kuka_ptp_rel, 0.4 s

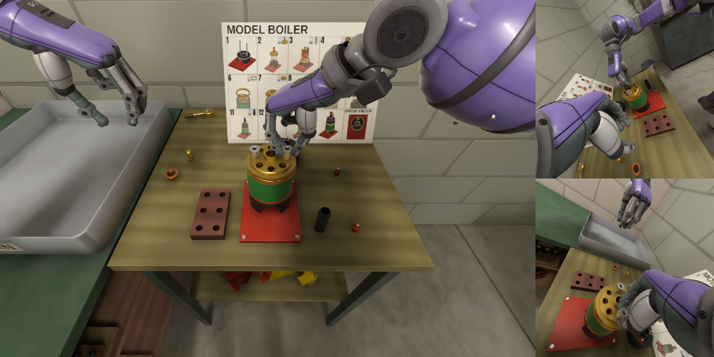R joints 115 43 -71 113 87 -68 7, 486 -35 159, 0 0 -100, 46 89 0, 10, tips 13 33 124, 24 57 125, 6 60 125, -10 43 56. L joints 107 61 -46 102 111 -91 -31, 472 224 233, 0 0 -100, -26 97 0, 26, tips 15 -27 124, 24 -68 126, 7 -67 125, -10 -40 66. Torso joints 354. Base. Head 0 48. Camera 186 0 411, 67 0 -74, 0 -100 0

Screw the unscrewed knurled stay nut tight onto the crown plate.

R: GRIP(19.6)
R: SET_thumb({thumb_x -3.1, thumb_y -11.1, thumb_z 1.4})
R: SET_index({index_x 1.3, index_y 9.3, index_z 1.2})
R: SET_middle({middle_x 0.0, middle_y 9.3, middle_z 1.3})
L: GRIP(25.4)
